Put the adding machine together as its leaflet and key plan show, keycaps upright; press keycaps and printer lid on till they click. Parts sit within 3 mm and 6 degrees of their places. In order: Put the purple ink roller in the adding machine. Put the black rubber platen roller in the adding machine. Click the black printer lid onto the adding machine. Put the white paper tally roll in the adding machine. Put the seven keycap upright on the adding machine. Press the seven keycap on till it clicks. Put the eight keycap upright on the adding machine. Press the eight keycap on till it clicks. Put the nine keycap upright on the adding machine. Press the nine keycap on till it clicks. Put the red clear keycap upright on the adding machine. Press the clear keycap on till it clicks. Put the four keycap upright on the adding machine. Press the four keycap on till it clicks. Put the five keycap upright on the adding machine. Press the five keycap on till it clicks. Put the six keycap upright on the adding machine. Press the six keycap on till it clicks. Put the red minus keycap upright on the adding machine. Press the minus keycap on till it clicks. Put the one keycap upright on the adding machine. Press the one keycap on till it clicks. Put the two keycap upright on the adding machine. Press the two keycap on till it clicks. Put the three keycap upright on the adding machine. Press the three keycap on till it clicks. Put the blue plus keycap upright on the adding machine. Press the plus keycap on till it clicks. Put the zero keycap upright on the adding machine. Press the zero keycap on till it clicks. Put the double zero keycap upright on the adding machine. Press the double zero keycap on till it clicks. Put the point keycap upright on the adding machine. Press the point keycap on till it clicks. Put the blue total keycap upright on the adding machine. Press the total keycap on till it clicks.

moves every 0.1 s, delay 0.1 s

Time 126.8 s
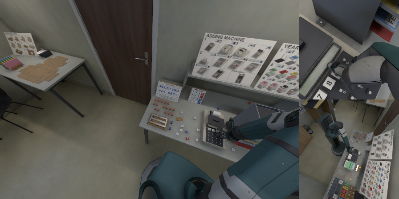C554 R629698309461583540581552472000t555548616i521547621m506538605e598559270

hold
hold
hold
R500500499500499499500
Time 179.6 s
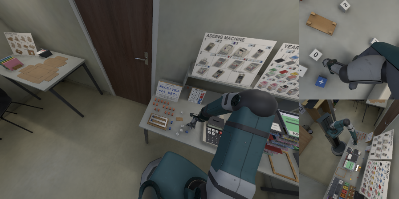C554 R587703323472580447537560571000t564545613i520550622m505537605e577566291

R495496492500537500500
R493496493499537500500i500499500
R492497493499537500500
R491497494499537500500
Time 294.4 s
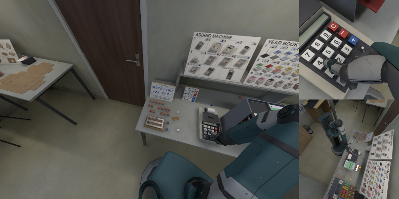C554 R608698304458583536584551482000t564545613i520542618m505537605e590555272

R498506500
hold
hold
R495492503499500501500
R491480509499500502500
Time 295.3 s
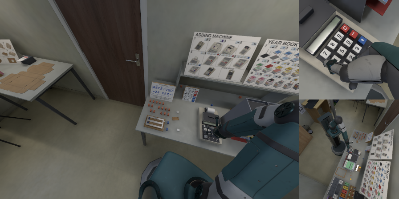C554 R600689316452581534580556478000t564545613i521547621m505537605e579550274

R461508555497503505500
R461512554497503504500
R461513552497504504500
R463513549496505503500
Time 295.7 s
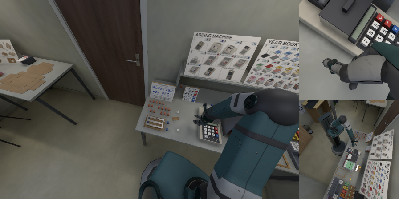C554 R586692336449579533576560474000t564545613i521547621m505537605e573556284

R468512540495506503500
R475510531495506502500
R482507521496505501500
R488504514497503501500
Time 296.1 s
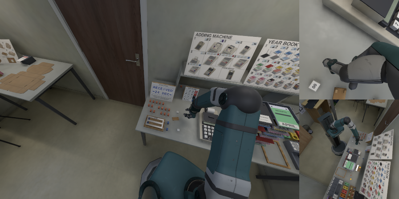C554 R573697353448579531571561463000t564545613i521547621m505537605e566565295

R494502507
hold
hold
hold
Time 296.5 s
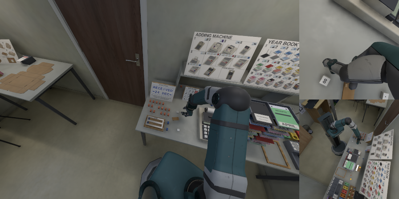C554 R570698357448580530569560460000t564545613i521547621m505537605e564568297

R491508504500498500500
R482516509500496500500
R480523510500495500500
R485525507
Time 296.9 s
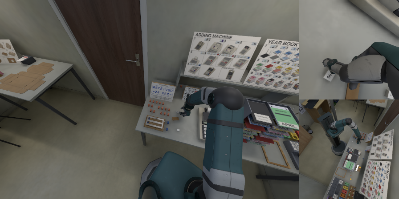C554 R566702359447580528570560462000t564545613i521547621m505537605e563571300

R493522503
R498516501
R500508500
R500502500500499500500
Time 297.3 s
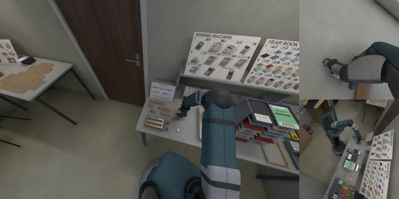C554 R563711360446580527571560463000t564545613i521547621m505537605e561578304

hold
hold
Rt496504500
hold
hold
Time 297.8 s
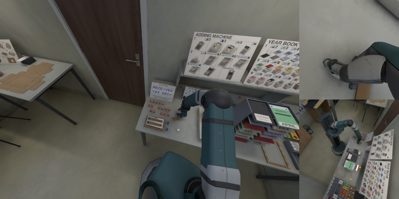C554 R563711360446580527571560464000t562547613i521547621m505537605e561578304

Rt497502501
Rt497501501
hold
Rt497500501
hold
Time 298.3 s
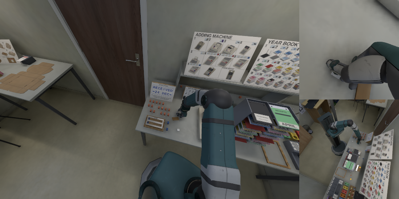C554 R563711360446580527571560464000t558549614i521547621m505537605e561578304

Rt497499501
hold
Rt497499501
hold
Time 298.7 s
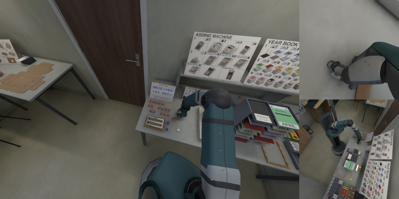C554 R563711360446580527571560464000t555549615i521547621m505537605e561578304

Rt498500501
Rt498501500
R501499499
R503490495501499500500t499501500
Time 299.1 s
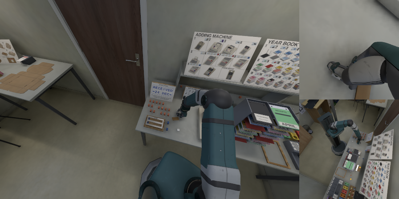C554 R563711360446580527571560464000t554548615i521547621m505537605e561578304

R508479489502498500500t499502500
R519472477504496499500
R529472466505494498500
R535477459505495498500
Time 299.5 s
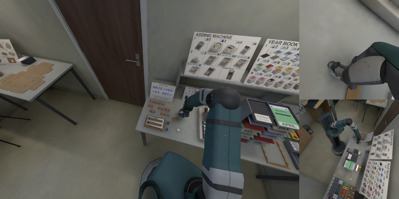C554 R567703355446579528573561468000t554549615i521548621m505537605e563570299

R538482456504498498500
R539486455503500498500
R540489455502501498500
R540491455502502498500
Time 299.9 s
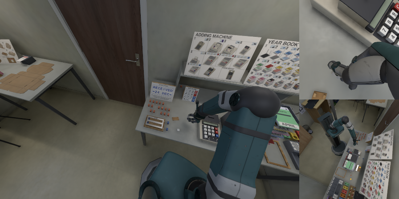C554 R581695338447579531576560475000t554550615i521548622m505537605e571558287

R541492455502503497500
R541494454502504497500
R540496454501503497500
R536499455502501496500
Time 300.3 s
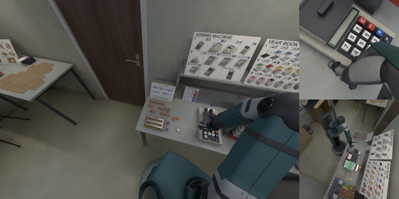C554 R599692317453580536577557473000t554550615i521548622m505537605e582551274

R532504456502499494500
R524510462502497494500
R516514471502495494500
R508516483501496496500
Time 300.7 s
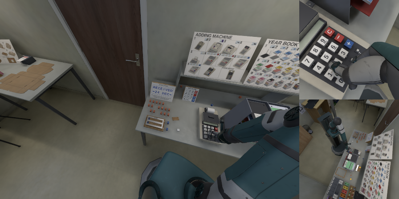C554 R610693302457583537581553476000t554550615i521548622m505537605e589551268

R503514493
R502508498
hold
hold
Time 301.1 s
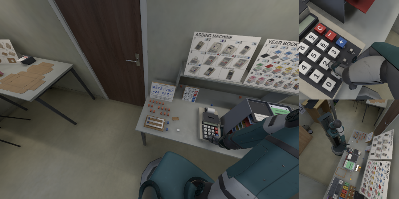C554 R612699298459584536584550479000t554550615i521548622m505537605e593555269

hold
R500501500500496499500
R500503500499493498500
R500503500499494498500
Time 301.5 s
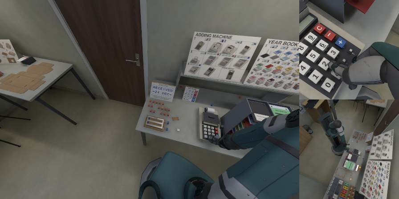C554 R612699298459584535585549482000t554550615i521548622m505537605e594555269

R500503500
R500502500
R501501501500500500500
R501501501
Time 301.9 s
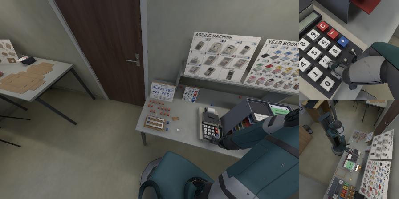C554 R612700298458585533586548485000t554550615i521548622m505537605e594556269

R501501501
hold
R500501500
hold
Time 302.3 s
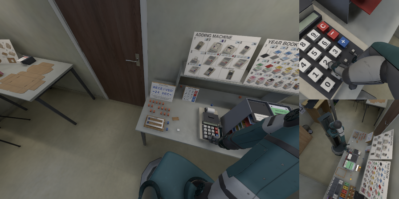C554 R612700298458585533586548485000t554550615i521548621m505537605e594556270

Rt499500500
hold
hold
R500500500
